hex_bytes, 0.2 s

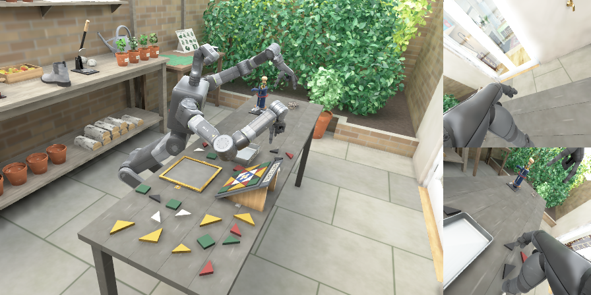R 317 682 1380, 0 100 0, 32 0 95, 79, tips 15 -1 124, 24 91 126, 6 95 125, -10 40 66, -21 39 59. L 423 510 1744, 0 100 0, -100 0 10, 96, tips 15 12 123, 23 -106 124, 6 -106 125, -10 -40 66, -22 -39 60. Base. Camera 823, 4 48 87, 100 -7 0

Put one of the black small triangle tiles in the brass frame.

74683E9828028073E263C80185D7FC7FD79B8028007918008008008008008008008017FA803800800800000800800800800800800800800800800800800800800800800800800
